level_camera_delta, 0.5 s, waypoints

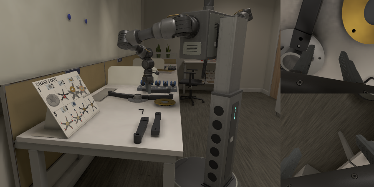R 700 120 1909, 0 100 0, -70 0 -71, 110. L 62 345 1496, 2 100 1, 29 0 -96, 50. Base. Camera 429, 0 24 97, 100 0 0

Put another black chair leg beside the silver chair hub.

R499500500500500500500 L500500499500499500500 B500500665
